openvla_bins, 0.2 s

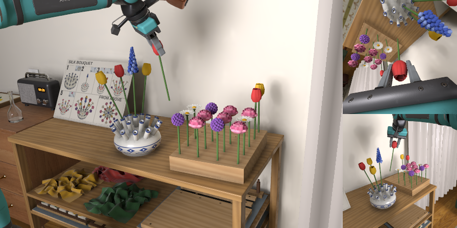R -43 -212 1153, 42 66 62, -46 -43 78, 34. Base. Camera 570, -6 -94 -34

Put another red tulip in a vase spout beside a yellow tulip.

91 135 120 128 129 128 0 128 128 128
